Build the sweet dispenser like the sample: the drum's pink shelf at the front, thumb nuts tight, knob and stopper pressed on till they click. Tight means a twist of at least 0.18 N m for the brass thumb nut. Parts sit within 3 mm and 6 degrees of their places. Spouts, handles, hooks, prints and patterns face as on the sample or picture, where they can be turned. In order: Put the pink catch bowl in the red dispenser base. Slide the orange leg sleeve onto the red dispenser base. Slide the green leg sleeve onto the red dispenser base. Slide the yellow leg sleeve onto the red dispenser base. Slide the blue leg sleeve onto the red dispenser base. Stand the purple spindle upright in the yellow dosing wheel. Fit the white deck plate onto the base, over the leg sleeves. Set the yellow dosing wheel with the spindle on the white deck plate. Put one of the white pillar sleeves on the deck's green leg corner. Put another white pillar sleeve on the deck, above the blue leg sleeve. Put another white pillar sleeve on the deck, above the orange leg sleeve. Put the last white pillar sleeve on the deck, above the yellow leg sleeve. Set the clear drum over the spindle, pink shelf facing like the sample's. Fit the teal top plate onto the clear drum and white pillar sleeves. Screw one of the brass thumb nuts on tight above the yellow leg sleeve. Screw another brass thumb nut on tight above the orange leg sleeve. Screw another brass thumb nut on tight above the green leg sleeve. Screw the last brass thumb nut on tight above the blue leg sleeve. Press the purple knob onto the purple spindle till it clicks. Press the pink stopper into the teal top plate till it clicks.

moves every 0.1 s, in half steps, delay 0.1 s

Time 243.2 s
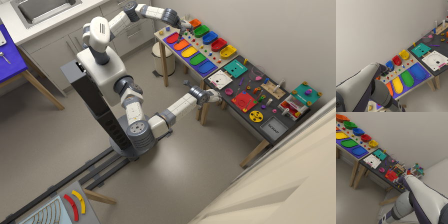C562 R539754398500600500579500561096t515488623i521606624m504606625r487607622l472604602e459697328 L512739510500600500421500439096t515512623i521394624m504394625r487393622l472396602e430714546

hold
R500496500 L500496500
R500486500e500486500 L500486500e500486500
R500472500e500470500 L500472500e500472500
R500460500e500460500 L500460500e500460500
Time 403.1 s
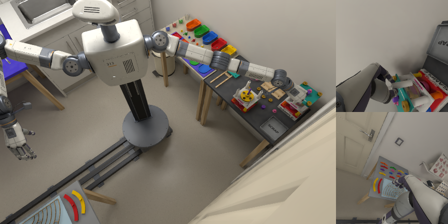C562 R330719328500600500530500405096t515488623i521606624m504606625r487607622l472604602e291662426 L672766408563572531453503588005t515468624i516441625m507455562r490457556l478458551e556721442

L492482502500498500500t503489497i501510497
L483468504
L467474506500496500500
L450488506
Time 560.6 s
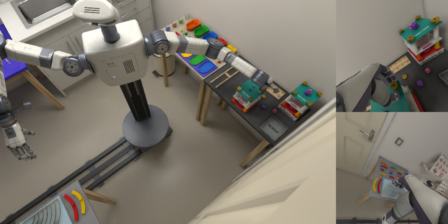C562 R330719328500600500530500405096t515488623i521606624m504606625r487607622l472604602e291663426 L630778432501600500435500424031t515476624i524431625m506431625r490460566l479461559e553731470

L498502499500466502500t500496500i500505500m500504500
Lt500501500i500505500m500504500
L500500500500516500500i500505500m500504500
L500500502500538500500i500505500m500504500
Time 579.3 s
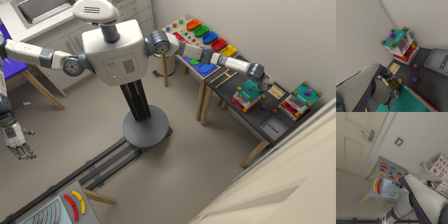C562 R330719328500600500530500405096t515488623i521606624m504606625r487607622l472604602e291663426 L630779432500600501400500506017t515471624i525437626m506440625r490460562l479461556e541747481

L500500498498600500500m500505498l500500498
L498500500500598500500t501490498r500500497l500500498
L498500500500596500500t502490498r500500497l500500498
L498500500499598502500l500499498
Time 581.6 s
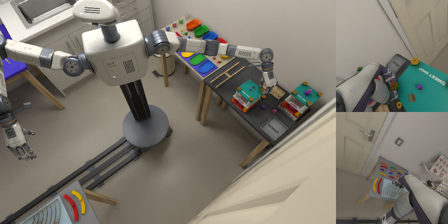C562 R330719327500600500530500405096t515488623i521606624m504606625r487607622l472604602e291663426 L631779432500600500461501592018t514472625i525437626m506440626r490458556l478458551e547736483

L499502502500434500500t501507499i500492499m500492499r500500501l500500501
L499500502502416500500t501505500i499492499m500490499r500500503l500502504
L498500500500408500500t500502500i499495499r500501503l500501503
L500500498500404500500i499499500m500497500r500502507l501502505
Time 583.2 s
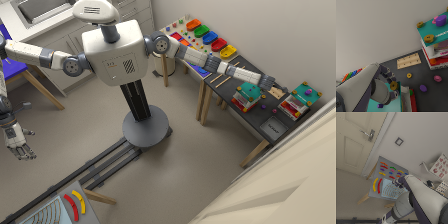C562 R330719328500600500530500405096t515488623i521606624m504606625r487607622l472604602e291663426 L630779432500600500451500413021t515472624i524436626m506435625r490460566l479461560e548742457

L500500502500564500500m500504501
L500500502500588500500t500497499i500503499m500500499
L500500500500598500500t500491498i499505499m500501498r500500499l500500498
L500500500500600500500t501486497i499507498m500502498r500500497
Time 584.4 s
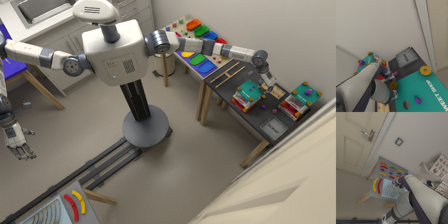C562 R330719328500600500530500405096t515488623i521606624m504606625r487607622l472604602e291663426 L631779432500600501441499581017t515470624i524437626m506438625r490460559l479460554e546737486

L498500500498546500500
L498500500500522500500t501491498i499507498m500503499r499499498
L498500500500506500500t501493499m500502499r499499499l500499499
Li499506499
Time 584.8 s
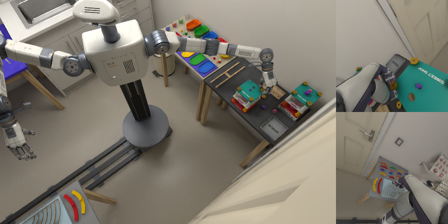C562 R330719328500600500530500405096t515488623i521606624m504606625r487607622l472604602e291663426 L631779432500600500466500594017t515471624i524437626m506439625r490459557l479460552e549734483

Lt502492498r500498499l500499499
Lt501496499i499504499m500501499r500499500
L500500502500496500500t500499500i500501500m500501500r500501500l500501500
L500500502500484500500t500502500i500498499m500498500l500501501
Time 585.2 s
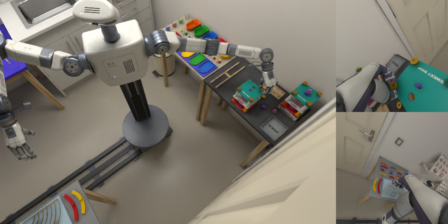C562 R330719328500600500530500405096t515488623i521606624m504606625r487607622l472604602e291663426 L631779432500600500465501594019t515471624i524437626m506438625r490458557l478459551e549734483

L500500500500466500500t500504500i500496499m500496500
L498500500500446500500t500507500i500493499m500493500r500500502l501500502e473532525
L499500502500424500500i500494500m500494500r500501504l501500503e466542521
L500500500500408500500t500502500l500501503
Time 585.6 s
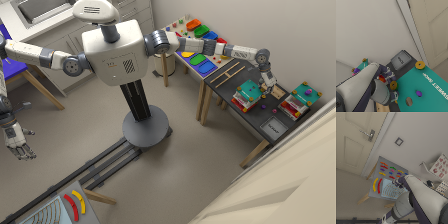C562 R330719328500600500530500405096t515488623i521606624m504606625r487607622l472604602e291662426 L630779432500600500432500574031t515477625i525430625m506431625r490459559l478459553e543740487

L500500498500402500500i499500500r500501506l501502503
L500500498500402500500l501502503
L500500500500400500500r500499503l501501503
L500500500500400500500r500500502
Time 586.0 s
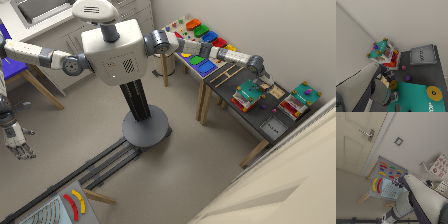C562 R330719328500600500530500405096t515488623i521606624m504606625r487607622l472604602e291662426 L630779432500600500400500509032t515477625i524430625m506430625r490460564l479462557e541745485

L500500498500398500500r500500502
L500500500500396500500l500500501
L500500500502398501500
L500500498502404501500t500494500i500504500m500504501l500499501
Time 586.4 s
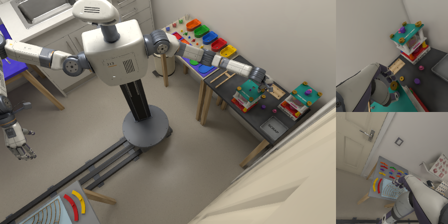C562 R330719328500600500530500405096t515488623i521606624m504606625r487607622l472604602e291662426 L630779432501600499421500438032t515477625i524430625m506430625r490460566l479462559e545746468

L498498499500422502500
L498500500500446502500t500495500i500504500m500505500
Lt500495500i500505500m500506500
L500500502502502500500t501500500m500506500
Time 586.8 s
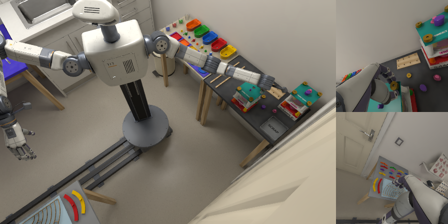C562 R330719327500600500530500405096t515488623i521606624m504606625r487607622l472604602e291662426 L630779432500600500452500412020t514471625i524436625m506437626r490460566l479461559e548742455

L500500502500528500500i500505500m500505500
L500502502500550500500t500498500i500501500m500501500
L500502502500576500500t500492498i500502499m500501499r500500499
L500502500500594502500t500487497i499504499m500502499r500500497l500500498
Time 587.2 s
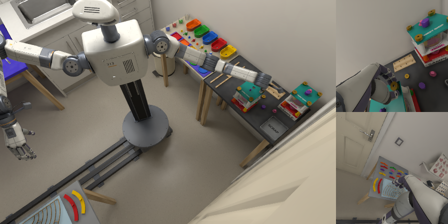C562 R330719328500600500530500405096t515488623i521606624m504606625r487607622l472604602e291662426 L630779432500600500425500434019t515472625i524436626m506439626r490460566l479461559e545746466

L500500500500602500500t500485496i499506498m500504498l501500497
L502500501498602500500m500505498r500500497
L502500501498602500500t500488497i499507498r500500497l501499497
L502500500500602500500r500500497
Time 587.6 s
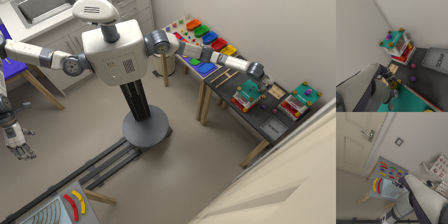C562 R330719328500600500530500405096t515488623i521606624m504606625r487607622l472604602e291662426 L630779432500600500401500514017t516470625i524436626m507439625r490460562l479460556e541746483

L502500500500600500500r500500497l500500498
L502500500498598500500r500500497l500500498
L500500500498594500500
L500500500498590500500t499488497r500499498l500499498
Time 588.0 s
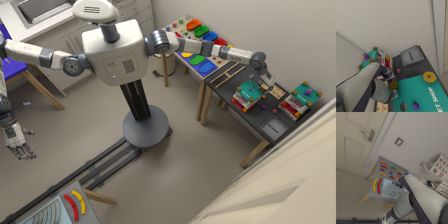C562 R330719328500600500530500405096t515488623i521606624m504606625r487607622l472604602e291662426 L630779432500600501428499570017t515470625i524436626m507439625r490460559l479460553e543740488

L500498500498578500500
L500500500498560500500
L500500500500534500500r500499499l500499499
L500498500500512500500
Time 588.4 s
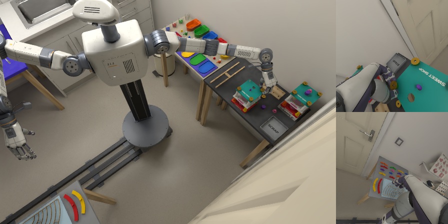C562 R330719328500600500530500405096t515488623i521606624m504606625r487607622l472604602e291662426 L631779432500600500465500594017t514470625i524436626m507439625r490459558l478459552e549734482

hold
Lt501489497r499499499l500500499
Lt501491497i499506498m500505498
L500500500500496500500t500496499i500502499m500502499r500499500
L500500500500492500500t500501500i500499500m500499500r501501501l500500501
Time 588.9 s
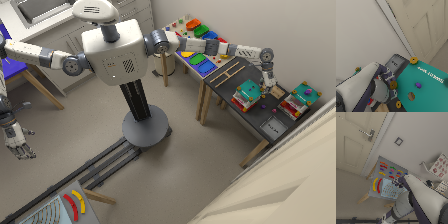C562 R330719328500600500530500405096t515488623i521606624m504606625r487607622l472604602e291662426 L631779432500600500465500594018t515470625i524436625m507439625r490458556l478458551e549734482

L499498502500476500500t500503500i500497500m500497500
L499500502500458500500t500504500i500495500m500495500
L498502500500434500500t500507500i500493500m500491500r499500503l500500501e466546521
L500500500500414500500t500504500i500496500m500494500r499501504l501503503
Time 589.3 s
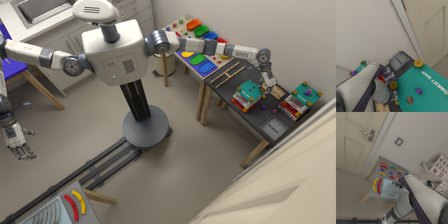C562 R330719328500600500530500405096t515488623i521606624m504606625r487607622l472604602e291662426 L630779432500600500438500579028t514475625i524430625m507433626r491459558l478458552e544740486

L500498500500406500500i499499500r500502504l501501503e472540505
L498500500500404500500t501500500r500500505l501502504
L498502500500402500500l501502503
L500500498500400500500r500499503l501501503
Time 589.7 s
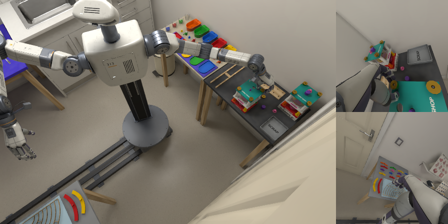C562 R330719328500600500530500405096t515488623i521606624m504606625r487607622l472604602e291663426 L630779433500600500402500519032t515477625i523429625m507429626r490460564l479461557e540747485

L500500498500398500500r500500502l500500502
L500500498502396500500
L500502498502398501500l500500501
L500500500500398502500t500497500i500503500m500503500l500500501
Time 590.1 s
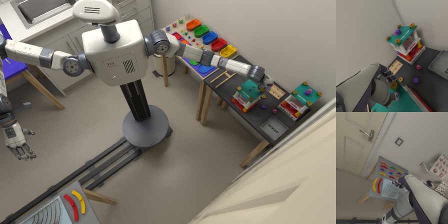C562 R330719328500600500530500405096t515488623i521606624m504606625r487607622l472604602e291663426 L630779432501600499416500446032t515477625i523429625m507429626r490460566l479461559e544748469

L498500500500412502500t500494500i500505500m500506500
L498500499502434501500i500505500
L498500500502464501500t500494500i500505500m500506500
Lt500500499i500505500m500506500
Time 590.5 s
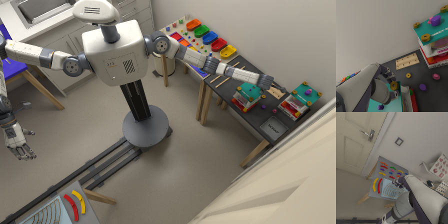C562 R330719327500600500530500405096t515488623i521606624m504606625r487607622l472604602e291663426 L630779432500600500452500412021t515472625i523435626m507437626r490460566l479461559e547744454

L499500502500516500500i500506500m500506500
L500500502500538500500t500497499i500501499m499501499
L500502500500564500500t500491499i500502499m499501499r500500499
L500502500500586502500t500486497i499504498m500502498r500500497l501499498e480516592
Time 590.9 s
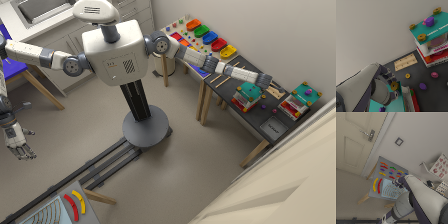C562 R330719328500600500530500405096t515488623i521606624m504606625r487607622l472604602e291663426 L630779432500600500430500429020t516472624i524436625m506439625r490460566l479461559e545747462

L500500502500598502500t500486496i499506498m500504498
L502500501498602500500t500487497m500505498r500500497l501499497
L502500501498602500500t500489497i499507498r500500497
L502500501500602500500r500500497l500500498
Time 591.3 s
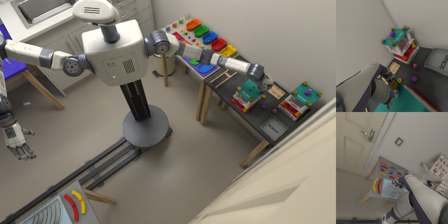C562 R330719328500600500530500405096t515488623i521606624m504606625r487607622l472604602e291663426 L630779432499600500400499495018t516470624i524436625m506438625r490460562l479460556e541748481

L502500501500602498500t499489497r500500497l500500498
L502500500498600499500
L502500500498598500500r500499497l500499498
L502500500498598500500
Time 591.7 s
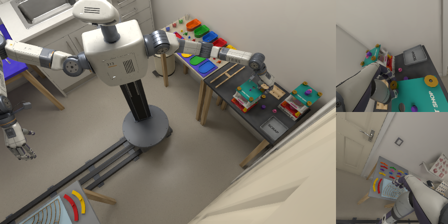C562 R330719328500600500530500405096t515488623i521606624m504606625r487607622l472604602e291663426 L630779432500600501423499564018t515470624i524436625m506438625r490460559l479460554e542742487

L502500500498586500500l500499498
L502500500498568500500r499499498l500499498
L500498500500544500500
L500498500500520500500
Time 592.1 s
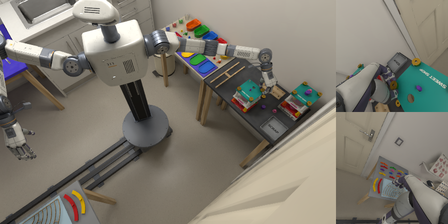C562 R330719328500600500530500405096t515488623i521606624m504606625r487607622l472604602e291663426 L631779432500600500466500594018t515470624i524436625m506438625r490458556l478458551e548735482

Lr500498499
hold
hold
L500500500500496500500t500494499i499504499m500503499r500501500
L500500500500490500500t500499500i500500501m500501500
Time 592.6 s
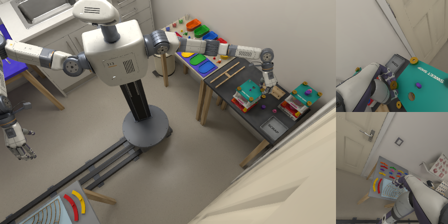C562 R330719328500600500530500405096t515488623i521606624m504606625r487607622l472604602e291663426 L631779432500600500466500594018t515470624i524436625m506438625r490457556l478458551e549735482

L499500502500474500500t500502500i500498500m500498500
L499500502500456500500t500504500i500496500m500496500
L498500500500434500500t500506499i500494499m500492499r500501502l500501501
L500500500500416500500t500505500i500494500r500501504l501503503
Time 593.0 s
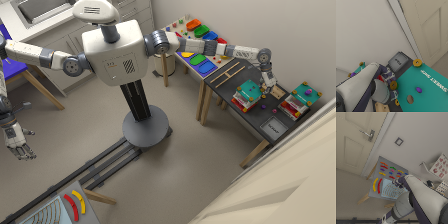C562 R330719328500600500530500405096t515488623i521606624m504606625r487607622l472604602e291663426 L631779432500600500444500583024t514473624i524433626m506435625r490458556l478458551e544739487

L500500500500408500500i500498500m500496500l500502505
L498500499500406500500r500501506l500501503
L498502499500402500500t501500500l500500502
L500500500500400500500r500500504l501500502
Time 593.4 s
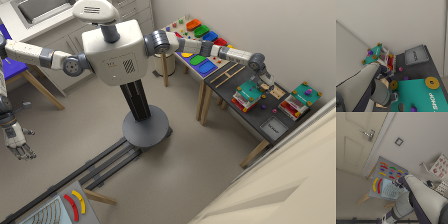C562 R330719328500600500530500405096t515488623i521606624m504606625r487607622l472604602e291663426 L630779432500600500402500520033t514477624i524430625m506429625r490460563l478461556e541744487

L502500500500398500500r500500502
L500500500500398500500r500500502l500500502
L500500500502398500500l500500502
L500500500502398501500t500498500i500503500m500502500r500500501l500500502
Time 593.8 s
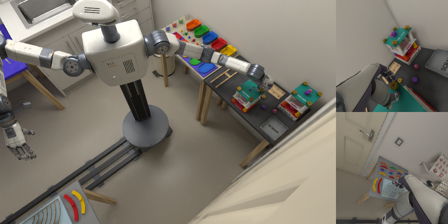C562 R330719328500600500530500405096t515488623i521606624m504606625r487607622l472604602e291663426 L630779432501600499411500455032t515477624i524430625m506429625r490460565l478461558e545746472

L500500498500414502500t500495500i500505500m500505500
L498500499500436502500i500506500
L498500500500464502500t500496500i499506500m500505500
Lt500496500i499506500m500505500
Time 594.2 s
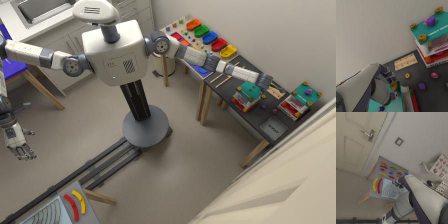C562 R330719327500600500530500405096t515488623i521606624m504606625r487607622l472604602e291663426 L630779432500600500449500414023t515473624i524435626m506434625r490460566l478461559e548742456

Lt500501500i500506500m500505500
L500500502500502500500i500501500m500505500
Lt500497499i500503499m500501499
Lt501486497i499506498m500503498r500500499l501500499
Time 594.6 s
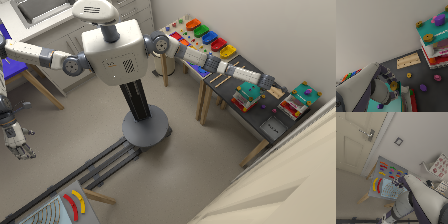C562 R330719328500600500530500405096t515488623i521606624m504606625r487607622l472604602e291663426 L630779432500600500451500413021t515474625i524438626m506439626r490460566l478461559e548742456

Lt501479494i498510497m500506497r500500497l501500497
Lm500507497
Lt501482495i498510497r500500497l501500497
L500500500500518500500r500500497l501500498
